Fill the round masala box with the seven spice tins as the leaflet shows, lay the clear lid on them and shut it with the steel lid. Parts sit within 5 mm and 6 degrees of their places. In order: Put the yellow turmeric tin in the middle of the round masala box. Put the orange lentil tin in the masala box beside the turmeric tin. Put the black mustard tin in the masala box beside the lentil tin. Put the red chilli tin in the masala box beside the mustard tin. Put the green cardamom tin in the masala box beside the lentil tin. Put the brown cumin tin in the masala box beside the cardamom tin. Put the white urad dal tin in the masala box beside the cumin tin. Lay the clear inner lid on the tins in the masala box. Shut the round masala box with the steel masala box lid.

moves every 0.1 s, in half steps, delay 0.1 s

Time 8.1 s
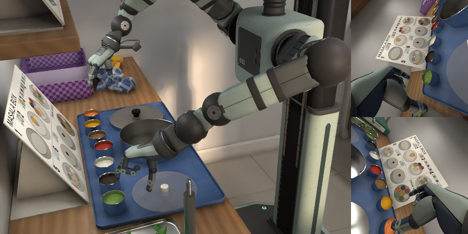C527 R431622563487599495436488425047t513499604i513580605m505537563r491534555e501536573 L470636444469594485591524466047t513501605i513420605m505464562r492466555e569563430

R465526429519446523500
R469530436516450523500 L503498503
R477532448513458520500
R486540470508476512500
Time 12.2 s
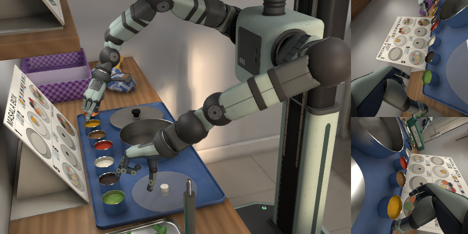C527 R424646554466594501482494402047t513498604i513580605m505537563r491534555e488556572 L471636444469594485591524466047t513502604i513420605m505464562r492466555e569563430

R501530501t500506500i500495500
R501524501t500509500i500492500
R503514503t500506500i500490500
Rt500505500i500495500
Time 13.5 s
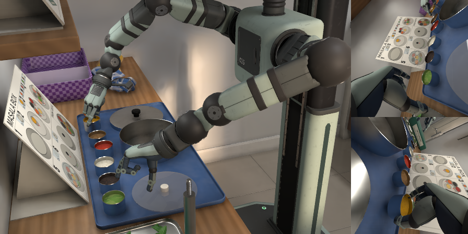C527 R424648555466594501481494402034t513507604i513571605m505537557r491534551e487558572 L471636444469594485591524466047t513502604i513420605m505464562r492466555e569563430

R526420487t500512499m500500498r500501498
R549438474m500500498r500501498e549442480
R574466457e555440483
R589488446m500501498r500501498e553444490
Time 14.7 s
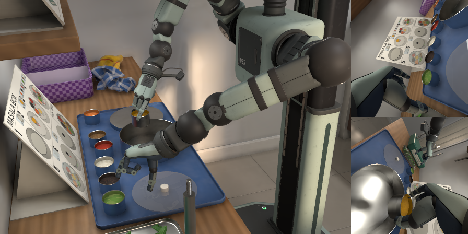C527 R470633527465594500482494402035t513507604i513571605m505538553r491536547e514527570 L471636444469594485591524466047t513502604i513420605m505464562r492466555e569563430

R523512487e487506504
R510514496e481510503
R506510500e486508502
Re493504501
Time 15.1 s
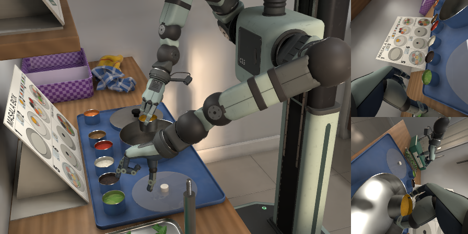C527 R474635524466594500482494402035t513507604i513571605m505538553r491536547e513528571 L471636444469594485591524466047t513502604i513420605m505464562r492466555e569563430

R501500501
hold
R500498503500502500500
hold
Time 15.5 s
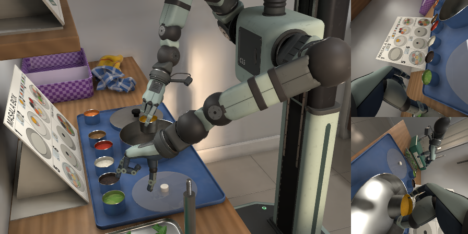C527 R474636524466594500482494402035t513507604i513571605m505538553r491536547e512528571 L471636444469594485591524466047t513502604i513420605m505464562r492466555e569563430

hold
hold
R501512501e478512509
R501524501e461522514
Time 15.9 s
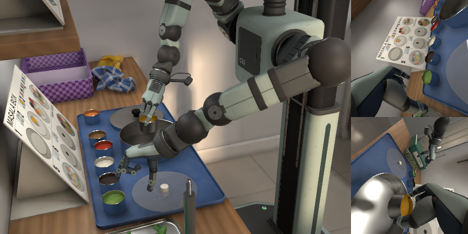C527 R474636524466594501482494402035t513507604i513571605m505538553r491536547e512528571 L471636444469594485591524466047t513502604i513420605m505464562r492466555e569563430

R500538503
R501546504
R504550502
R503546500
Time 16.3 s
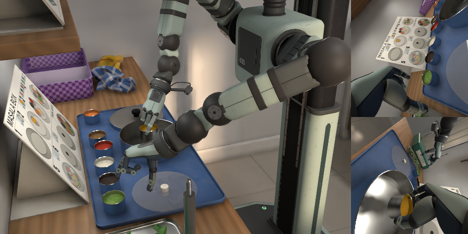C527 R474644524466594501481494402035t513507604i513571605m505538553r491536547e505534571 L471636445469594485591524466047t513502604i513420605m505464562r492466555e569563430

R501534501
R501524504
R503512503
R501506501
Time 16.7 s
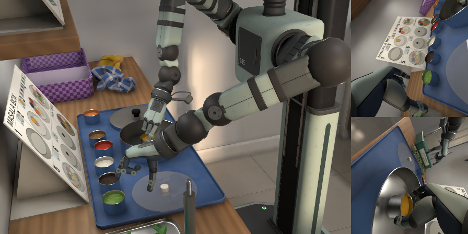C527 R474652524466594501481494402035t513507604i513571605m505538553r491536547e500540568 L471636444469594485591524466047t513502604i513420605m505464562r492466555e569563430

hold
R501500501500498500500
hold
hold
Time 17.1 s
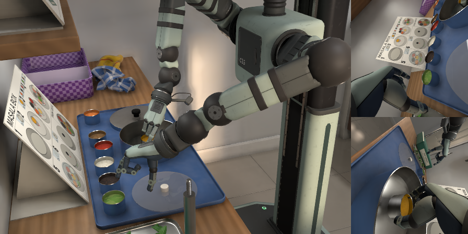C527 R474652524466594501482494402035t513507604i513571605m505538553r491536547e500541568 L471636444469594485591524466047t513502604i513420605m505464562r492466555e569563430

Rt501509500i501491500
Rt500503500i500497500
Rt500499500i500501500
hold
Rt500499500i500501500
Rt500499500
Rt500497500i500503500
Rt500495500i500505500m500499503r500499502
Rt500496500i500504500m500500505r500499504
Rt500498500m500500505r500498505
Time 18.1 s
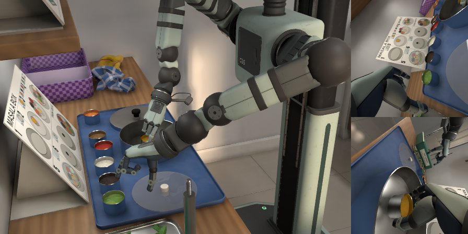C527 R474652524466594501482494402042t513502604i513577605m505537555r491535548e499541568 L471636444469594485591524466047t513502604i513420605m505464562r492466555e569563430

R501494501t500498500i500502500m500500505r500499505
R503476503t500497500i500503500m500499504r500500504
R501454504m500499503r500500503
R500436506
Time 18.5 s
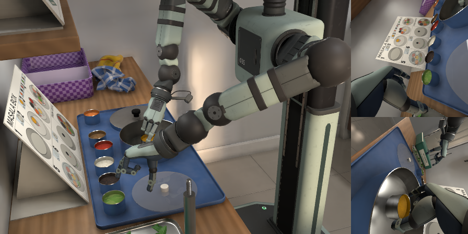C527 R474649524466594501482494402047t513499604i513580605m505537561r491534554e501539569 L471636444469594485591524466047t513502604i513420605m505464562r492466555e569563430

R492432510500502500500t500501500m500500501
R469450531499510496500t500501500
R444474557498518491500
R426492573496522490500
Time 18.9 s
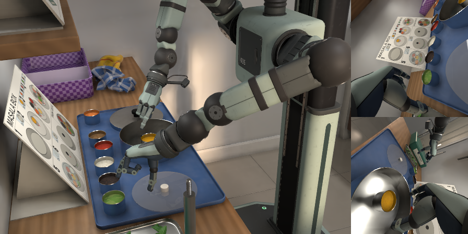C527 R470637528468595502477494403047t513499604i513580605m505536562r491534555e506530576 L471636444469594485591525466047t513502604i513420605m505464562r492466555e569563430

R423498576498522491500
R424498577498522491500
R424496577498522491500
R424498577498522491500
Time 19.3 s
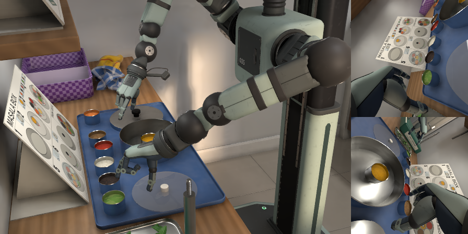C527 R453637544475597505461495408047t513499604i513580605m505537562r491534555e500531588 L471636444469594485591524466047t513502604i513420605m505464562r492466555e569563430

R423498576498522491500
R423498576496522490500
R424498577498522489500
R424496577499522490500
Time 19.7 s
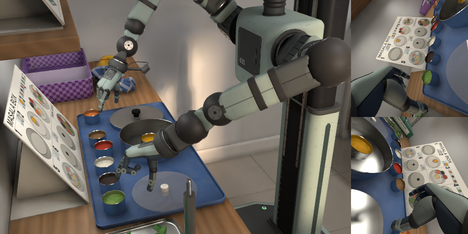C527 R437637559484598506447496415047t513499604i513580605m505537562r491534555e495535598 L471636444469594485591524466047t513502604i513420605m505464562r492466555e569563430

R427498575499520493500
R438500562497518494500
R454504547497514494500
R473510527
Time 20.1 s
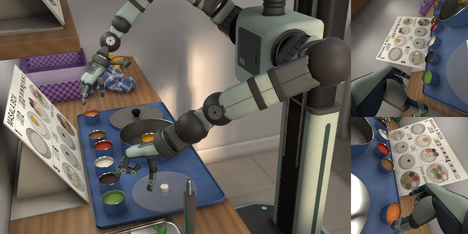C527 R422638573491599507436499423047t513499604i513580605m505537562r491534555e490541605 L471636445469594485591524466047t513502604i513420605m505464562r492466555e569563430

R490514512500504500500
R500510503
hold
hold
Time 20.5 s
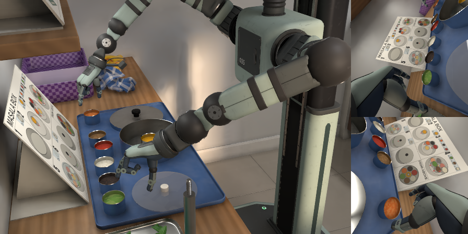C527 R419640575492599507433499425047t513499604i513580605m505537562r491534555e488544606 L471636445469594485591524466047t513502604i513420605m505464562r492466555e569563430

hold
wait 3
R500520500
R500542497
R500550497
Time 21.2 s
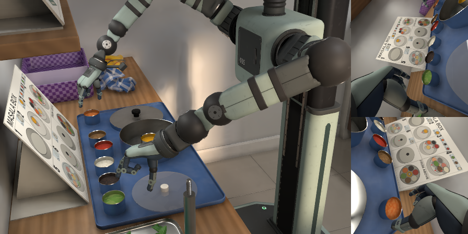C527 R420643575492599507433500425047t513499604i513580605m505537562r491534555e487545606 L471636445469594485591524466047t513502604i513420605m505464562r492466555e569563430

R499546499t500502500i500499500
R500540500t500505500i500495500
R503530500t500508500i500492500
R503516500t500510500i500490500
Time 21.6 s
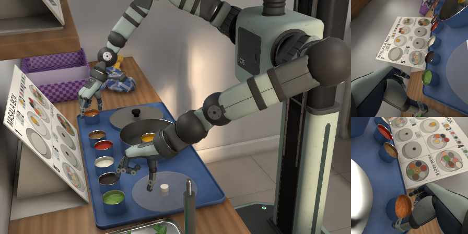C527 R419652575492599507433500425042t513502604i513577605m505537562r491534555e483552605 L471636445469594485591524466047t513502604i513420605m505464562r492466555e569563430

Rt500503500i500498500
Rt500506500i500494500m500500499r500500499
Rt501511500i501490500m500500497r500500497
hold
Rt501512499i501489499m500500497
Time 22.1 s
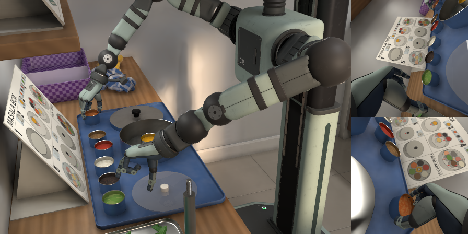C527 R419654575492599507433500426034t513507605i513572606m505537561r491534554e482553605 L471636445469594485591524466047t513502604i513420605m505464562r492466555e570563430

R501496501m500500497r500500498
R501478501r500500498
R501456501m500500497r500500498
R501432501
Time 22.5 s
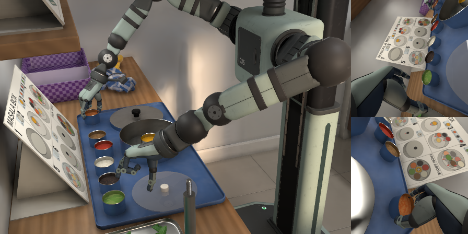C527 R419652575492599507433500426034t513508605i513572605m505537557r491534551e483552605 L471636445469594485591524466047t513502604i513420605m505464562r492466555e570563430

R506418497m500500498r500501498
R519420485m500500498
R537436469
R558462447m500501498r500501498
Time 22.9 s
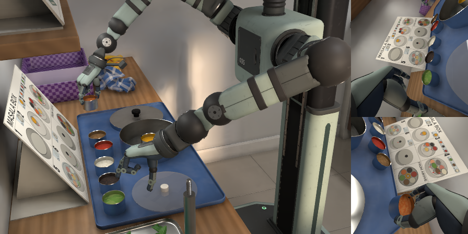C527 R421637573491599506433499425034t513508605i513572605m505537554r491534549e489542605 L471636445469594485591524466047t513502604i513420605m505464562r492466555e570563430

R572486431e527466467
R578498426
R580500427
R580500427501500499500
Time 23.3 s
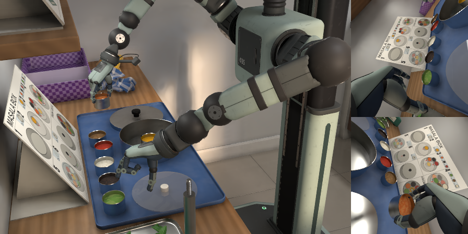C527 R435633560492599507434499425034t513508605i513572605m505538553r491535547e496533599 L471636444469594485591524466047t513502604i513420605m505464562r492466555e569563430

R580500424
R578500426
R580500427
R580500427
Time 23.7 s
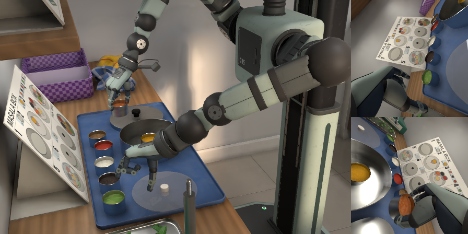C527 R452633544492599507434500425034t513508605i513572605m505538553r491535547e503528587 L471636444469594485591524466047t513502604i513420605m505464562r492466555e569563430

R580500427
R577500427
R577500427e526502454
R574502433e507508475
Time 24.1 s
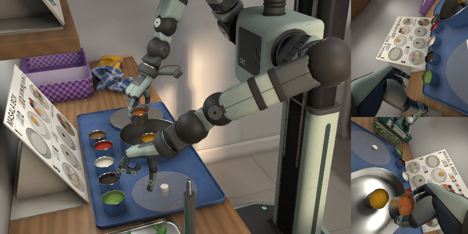C527 R468633529492599507434500425034t513508605i513572605m505538553r491535547e513526574 L471636444469594485591524466047t513502604i513420605m505464562r492466555e569563430

R565502441e497512481
R549502455e491514484
R532506470e484516488
R519512485e479518492
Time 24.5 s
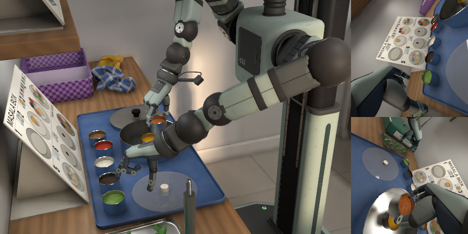C527 R482633516492599507434500425034t513508605i513572605m505538553r491535547e514528570 L471636444469594485591524466047t513502604i513420605m505464562r492466555e569563430

R509514495e479518495
R503508500
hold
hold
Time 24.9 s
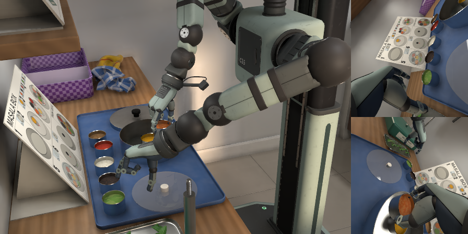C527 R484636514492599507434500425034t513508605i513572605m505538553r491535547e510531569 L471636444469594485591524466047t513502604i513420605m505464562r492466555e569563430

hold
hold
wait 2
R501510504
R501522507
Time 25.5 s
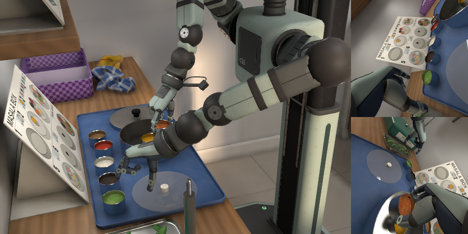C527 R484636514492599507434500425034t513508605i513572605m505538553r491535547e510531569 L471636444469594485591524466047t513502604i513420605m505464562r492466555e569563430

R504524504
R506518500
R506516500e486516491
R504518502e478522496
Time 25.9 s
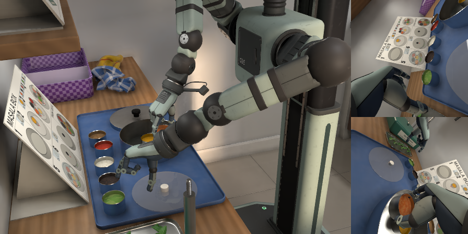C527 R485640514492599507434500425034t513508605i513572605m505538553r491535547e509533566 L471636444469594485591524466047t513502604i513420605m505464562r492466555e569563430

R501524501e470528497
R501530501e473530492
R501532501e479530489
R501530501e476532492
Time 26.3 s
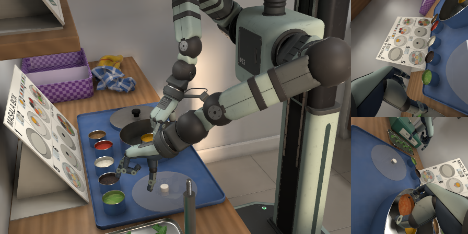C527 R485646514492599507434500425034t513508605i513572605m505538553r491535547e504538565 L471636445469594485591524466047t513502604i513420605m505464562r492466555e569562430

R501524501e475530499
R503518503e477526502
R501512504
R500506503
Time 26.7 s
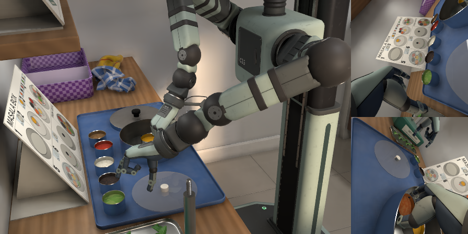C527 R485651514492599507434500425034t513508605i513572605m505538553r491535547e500544564 L471636444469594485591524466047t513502604i513420605m505464562r492466555e569563430

hold
hold
hold
Rt500508500i500491500r500501500 L498498507
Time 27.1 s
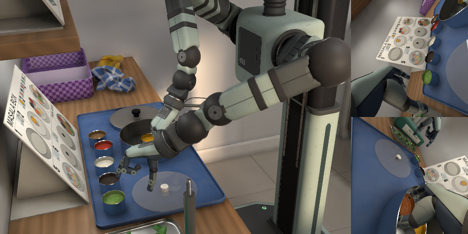C527 R485652514492599507434500425034t513508604i513571605m505538553r491535547e499545564 L471636444469594485591524466047t513502604i513420605m505464562r492466555e569563430

Rt500503500i500497500r500501500 L495498513500500497500
R503500503t500499500i500501500r500499500 L492498518500500494500
Rr500499500 L488498522500498494500
Rt500499500i500501500 L485498528502498493500
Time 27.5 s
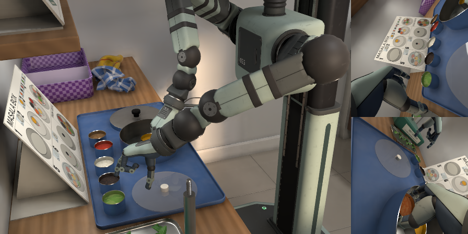C527 R485652514492599507434500425036t513507605i513573605m505538553r491535547e499545564 L469636447471595485591522466047t513502604i513420605m505464562r492466555e567561431

Rt500499500 L482498533500500492500
Rt500497500i500503500 L480496534500500492500
R501496501t500498500i500502500 L480496534502500490500
R501476501t500495500i500504500m500499502r500500502 L480498534502500490500
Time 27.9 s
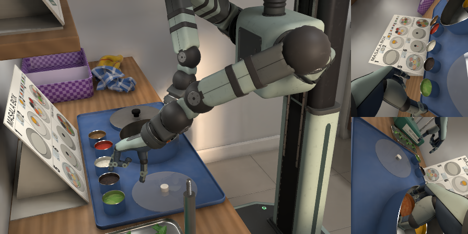C527 R485652514492599507434500425039t513505605i513575605m505538553r491535547e499545564 L465636453477596486593517467047t513502604i513420605m505464562r492466555e559558435

R501452501t500494500i500504500m500500505r500499504 L480496534500498492500
R498434504m500500505r500498505 L481496536500498492500
R492430512499500501500t500499500i500501500m500500505r500499505 L481496536500500492500
R473448538498494504500t500499500i500501500m500500505r500500504 L480498537502500490500
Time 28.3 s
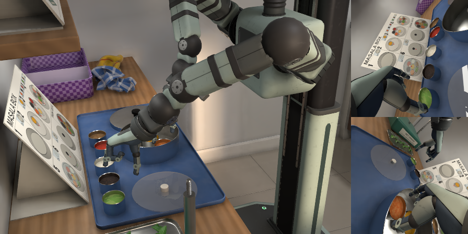C527 R484642514492599507434500425047t512499605i513579605m505537557r491534552e502539568 L460636460484598487594511468047t513502604i513420605m505464562r492466555e551555440

R452472566498486507500m500499504 L480498534502500490500
R438488584500482508500r500500502 L479498536500500492500
R435494589500482508500m500500501 L480498534500500492500
R437494588500482508500 L483496529500500492500
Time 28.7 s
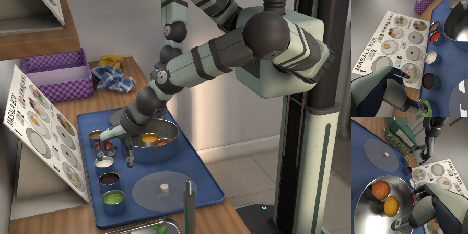C527 R473637528486599505441496419047t512498605i513580605m505536562r491534555e498534585 L456636467491599489595505468047t513502604i513420605m505464562r492466555e543553445

R437494588498482510500 L486496523500500494500
R435494586498482510500e485532622 L491498519500498494500
R432494589499482511500 L494502517
R434496588499482511500 L495504513500500497500e488510505
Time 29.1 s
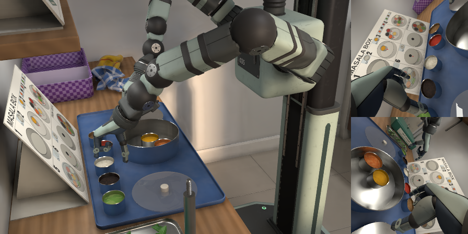C527 R459636546479598502452491412048t512498605i513580605m505537562r491534555e493538610 L453636472496599489595501469047t513502604i513420605m505464562r492466555e538552450

R435494586501482510500 L498506507
R435494589501482510500 L501506501
R435492586498482510500 L501506501
R435494586498484510500 L501506501
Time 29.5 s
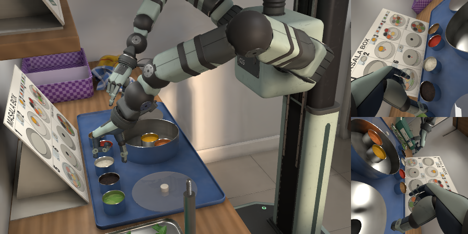C527 R444635564472596498465488407048t512498605i513580605m505537562r491534555e495544630 L452637473497599489595500468047t513502604i513420605m505464562r492466555e536554451

R438494581501484510500 L500504500
R453496564501486507500 L501502499
R470496541500492506500
R486496521500496503500
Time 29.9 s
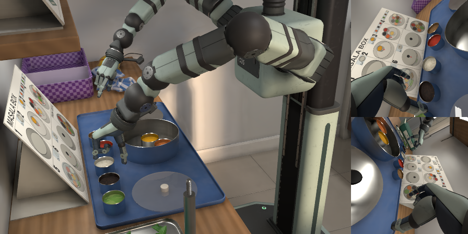C527 R431635579467594495476486404048t512498605i513580605m505537562r491534555e497550639 L452638473497599489595500468047t513502604i513420605m505464562r492466555e536554451

hold
hold
hold
hold
hold
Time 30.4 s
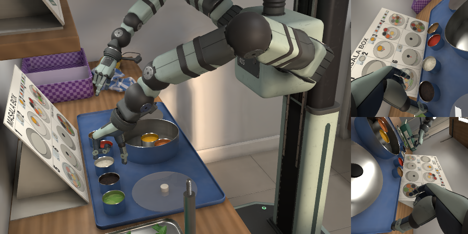C527 R430634580466594494477486404048t512498605i513580605m505537562r491534555e497551640 L452638473497599489595500468047t513502604i513420605m505464562r492466555e536554451

hold
R503498497 L503500497
hold
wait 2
L499516499
